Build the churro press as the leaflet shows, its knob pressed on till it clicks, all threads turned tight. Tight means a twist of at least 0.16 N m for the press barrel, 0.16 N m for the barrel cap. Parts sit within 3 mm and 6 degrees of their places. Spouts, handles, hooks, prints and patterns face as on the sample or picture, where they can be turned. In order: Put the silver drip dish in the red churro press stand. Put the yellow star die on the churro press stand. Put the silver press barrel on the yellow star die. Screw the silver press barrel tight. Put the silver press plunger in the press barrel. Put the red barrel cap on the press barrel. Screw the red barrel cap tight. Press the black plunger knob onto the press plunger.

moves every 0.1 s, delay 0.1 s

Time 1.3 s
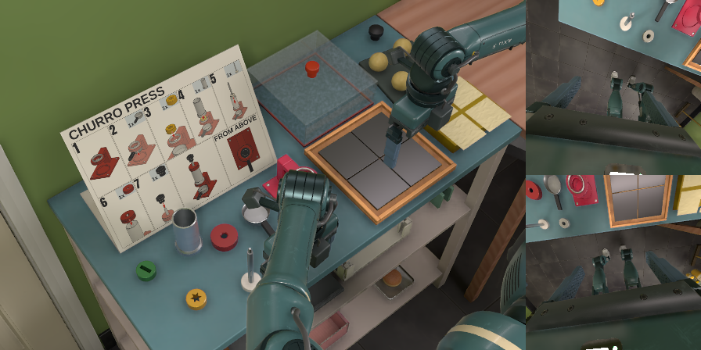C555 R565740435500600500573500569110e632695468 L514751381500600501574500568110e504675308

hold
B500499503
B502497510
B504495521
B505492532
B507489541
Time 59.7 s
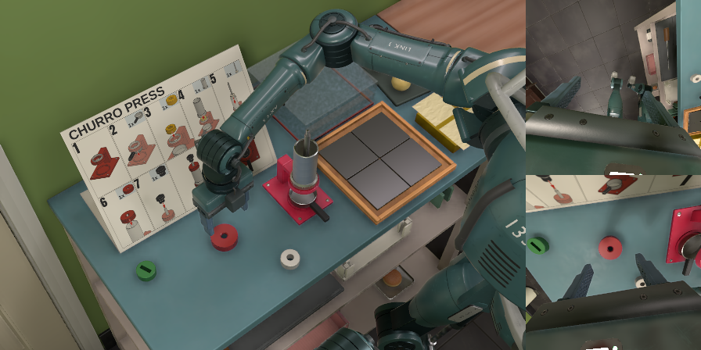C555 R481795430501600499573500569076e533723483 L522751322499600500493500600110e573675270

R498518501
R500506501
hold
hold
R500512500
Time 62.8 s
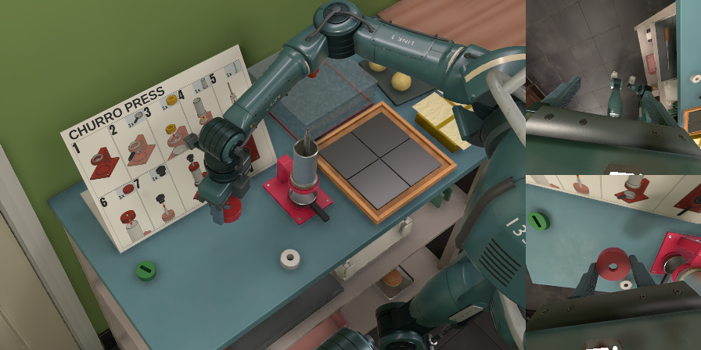C555 R483785433500600499546501589055e535719487 L522751322499600500493500600110e572674270

R528457517500471499500
R531460519500470499500
R532461519500470500500
R533462519500471500500
R533462520500473499500
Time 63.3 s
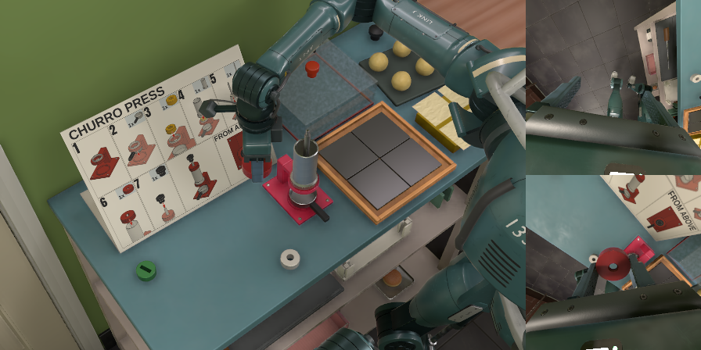C555 R499761442499600499492501600055e548710500 L522751322499600500493500600110e572675270

R533463521500475499500
R535468521500478499500
R535476521500483499500
R524498515501490499500
R511518507
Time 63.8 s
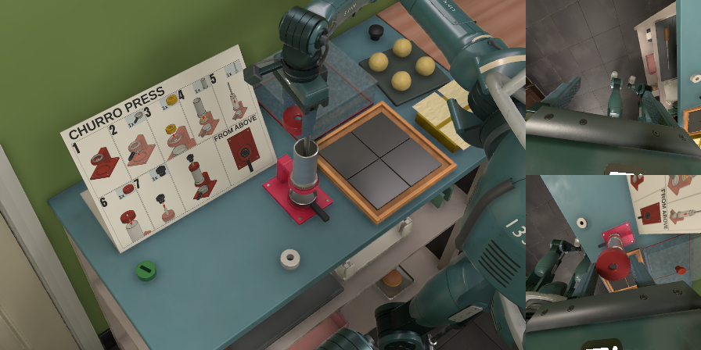C555 R518744454499600499450500586055e564707511 L522751322499600500493500600110e572675270

R503517502
R501507501
hold
hold
R499504500499498500500
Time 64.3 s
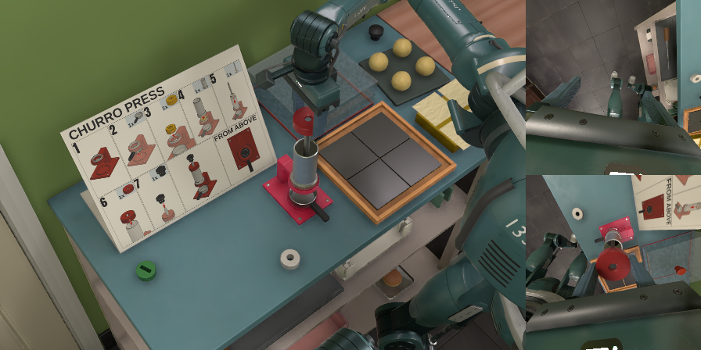C555 R521749456500600500447500585055e568709513 L522751322499600500493500600110e572675270

R499509500499496500500
R500512500500496500500
R500511500500496501500
R500511500500495501500e502499500
R500512500500496500500
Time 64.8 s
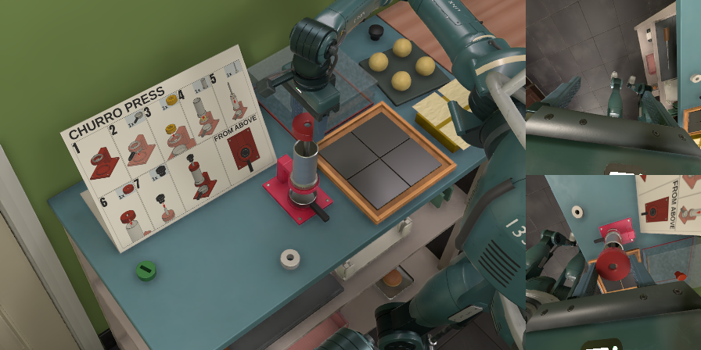C555 R521753456500600500442500581055e568711513 L522751322499600500493500600110e572675270

R500515500500498500500
R500520500500499500500
R500522500
R501521500
R501516500
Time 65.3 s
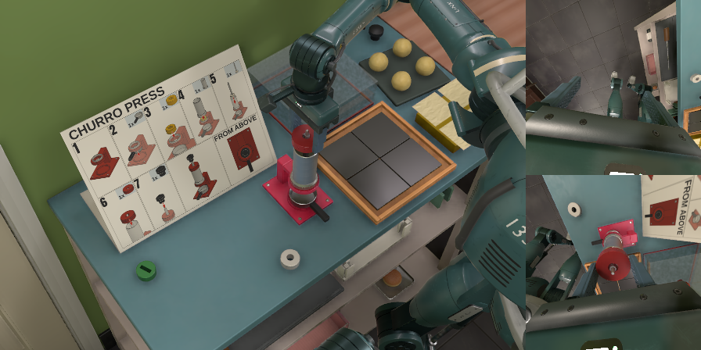C555 R521763456500600500439500579055e569712513 L522751322499600500493500600110e572674270

R500510500
R500505500
hold
hold
R500504500500523500500
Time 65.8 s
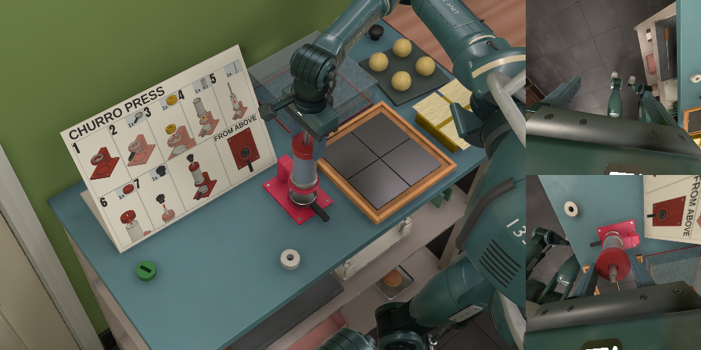C555 R521767455499600500439500579055e569713514 L522751322499600500493500600110e572674270

R500504500500546500500
R500503500500554500500
R500503500500554500500
R499503500500554500500e500498500 Le500500500
R499503500500555500500
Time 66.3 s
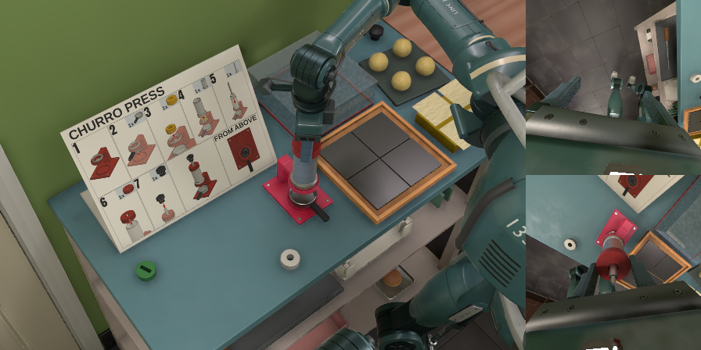C555 R521767455500600500518500598055e569714513 L522751322499600500493500600110e572674270

R500503501500555500500
R500503501500555500500
R500503501501555500500
R500503501501555500500
R500503501501555500500e499497500 Le500500500
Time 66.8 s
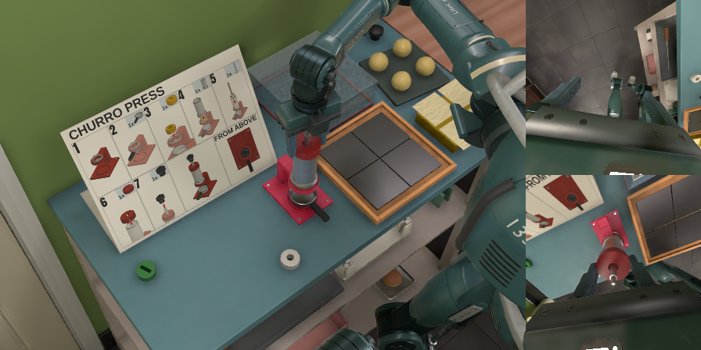C555 R521767455500600500593500536055e569713513 L522751322499600500493500600110e572674270

R500503501501555500500
R500503501501555500500
R500502501501555500500
R500502501501555500500
R500502501501555500500
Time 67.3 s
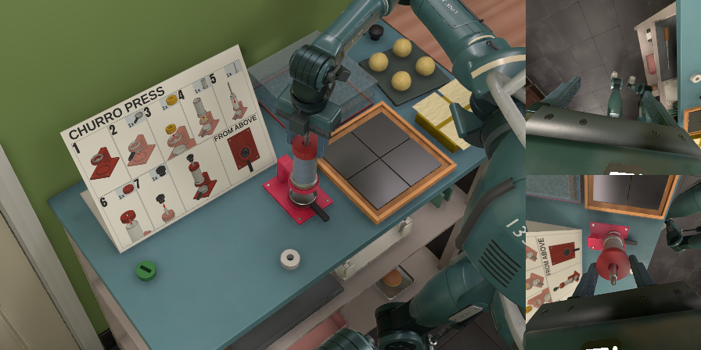C555 R521768455500600500579500438055e569713513 L522751322499600500493500600110e572674270

R501502501501555500500
R501502501501555500500e499497500 Le500500500
R501502501501555499500
R501502500501555499500
R501502500501555499500
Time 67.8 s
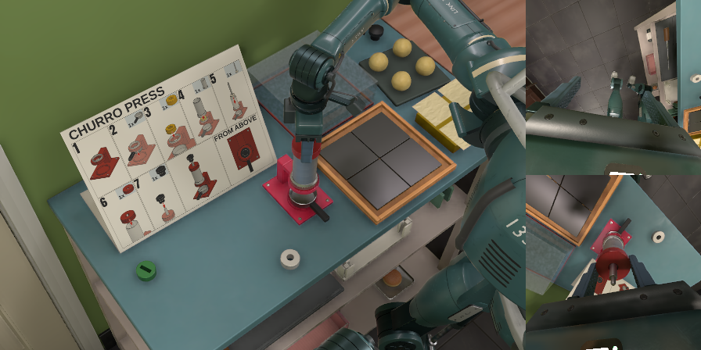C555 R521768455500600500487500401055e569713513 L522751322499600500493500600110e572674270

R501502500500555499500
R501502500500555499500
R501502500501555499500
R501501500500555499500e499497500 Le500500500
R500501500500555499500
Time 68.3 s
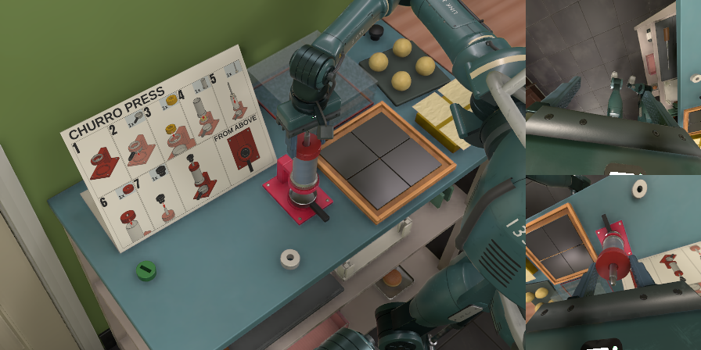C555 R521768455500600499408499460055e569714513 L522751322499600500493500600110e572674270

R500501500500555499500
R500501500500550500500
R500501500500531499500
R500501500500511499500
hold
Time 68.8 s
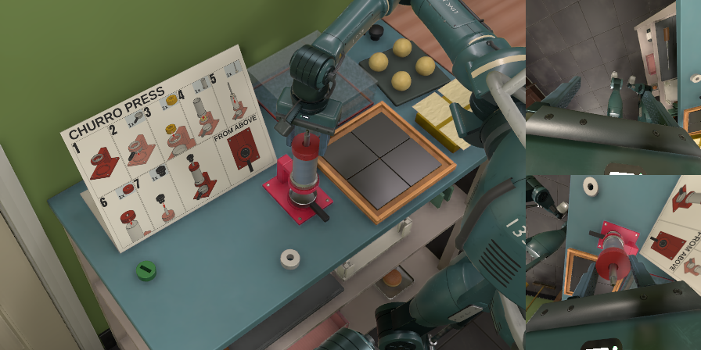C555 R521768455499600500407500537055e569713513 L522751322499600500493500600110e572674270

hold
R500501500500500499513
hold
hold
hold
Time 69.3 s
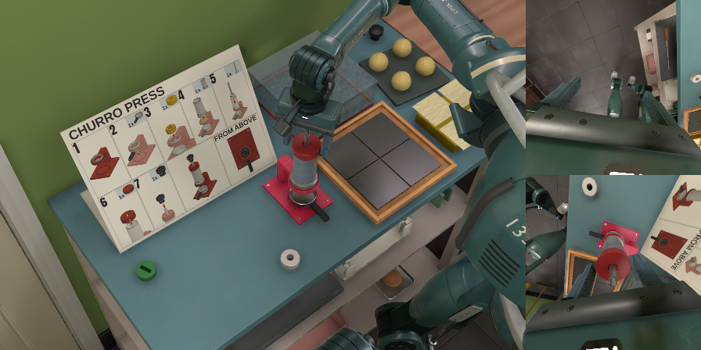C555 R521768455500600500408500538068e569713513 L522751322499600500493500600110e572675270

R500500500500498500500
R500499500500492500500
R500499500500483500500
R500499500500468500500
R500500500500454500500
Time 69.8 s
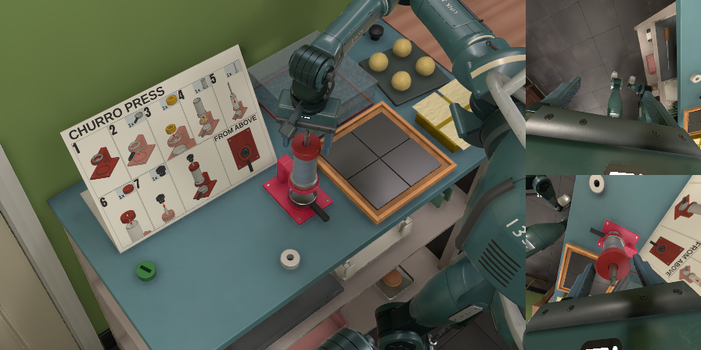C555 R521768455500600500402500519068e569713513 L522751322499600500493500600110e572674270

R500500500500448500500e501498499
R500500500499447500500
R500500500499447500500
R500500500500447500500
R500500500500447500500
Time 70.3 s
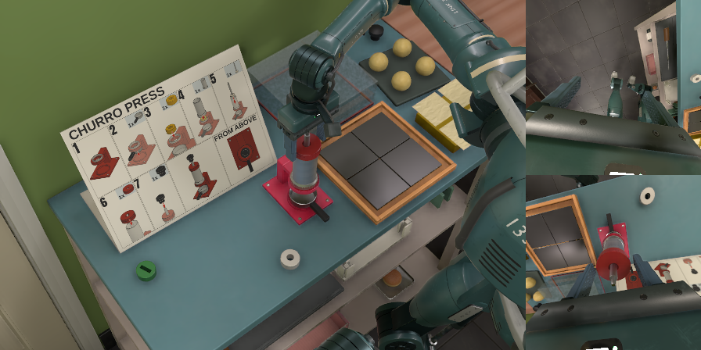C555 R521768456500600499429500429068e569713513 L522751322499600500493500600110e572674270

R500500500500447500500
R500500500500447500500e500497500 Le500500501
R500500500500447500500
R500499500500447500500
R500500500500447500500
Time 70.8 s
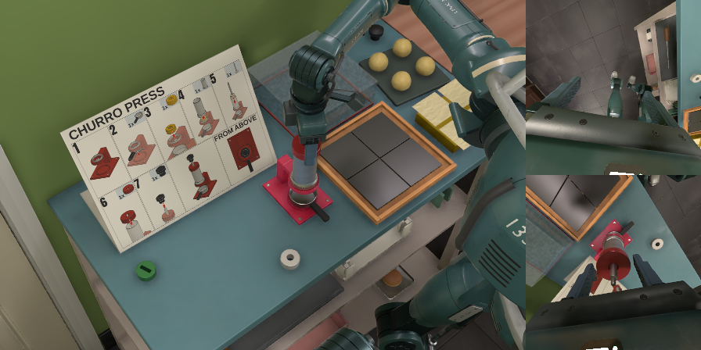C555 R521768455500600500522500403068e569713513 L522751322499600500493500600110e572674270

R500500500499448500500
R500500500500448499500
R500501500500447499500
R499500500500447500500e501498500
R500500500499447500500
